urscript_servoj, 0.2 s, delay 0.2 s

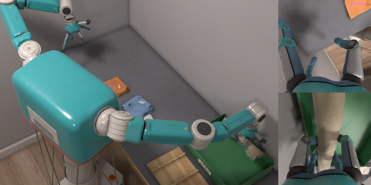R joints 58 63 -51 39 -96 84 46, 522 -606 104, 1 2 -100, -50 87 1, 27, tips 0 -19 123, 24 0 123, 0 21 123, -19 0 123. L joints 101 97 -106 120 -75 64 -51, 386 389 211, 8 -13 -99, 4 -99 13, 69, tips 0 41 123, 97 0 108, 0 -42 123, -96 0 109. Torso joints 431. Base. Camera -490 -829 1484, 49 43 -76, 67 -74 2
servoj([1.0109, 1.1026, -0.8904, 0.6847, -1.6841, 1.4727, 0.7972]) # right
rq_move(200) # right
set_thumb([0.000, -0.019, 0.123]) # right
set_index([0.024, 0.000, 0.123]) # right
set_middle([0.000, 0.021, 0.123]) # right
set_ring([-0.019, 0.000, 0.123]) # right
servoj([1.7665, 1.6903, -1.8572, 2.0910, -1.3082, 1.1228, -0.8894]) # left
rq_move(114) # left
set_thumb([0.000, 0.041, 0.123]) # left
set_index([0.097, 0.000, 0.108]) # left
set_middle([0.000, -0.042, 0.123]) # left
set_ring([-0.096, 0.000, 0.109]) # left
set_torso([0.431])
set_base([0.000, 0.000, 0.0000])

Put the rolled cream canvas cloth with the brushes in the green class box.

servoj([1.0143, 1.0511, -0.8998, 0.5892, -1.6915, 1.4384, 0.7468]) # right
rq_move(206) # right
set_thumb([0.000, -0.018, 0.122]) # right
set_index([0.024, 0.000, 0.122]) # right
set_middle([0.000, 0.018, 0.123]) # right
set_ring([-0.017, 0.000, 0.123]) # right
set_thumb([0.000, 0.042, 0.123]) # left
set_ring([-0.097, 0.000, 0.108]) # left
set_base([0.000, 0.000, -0.0001])
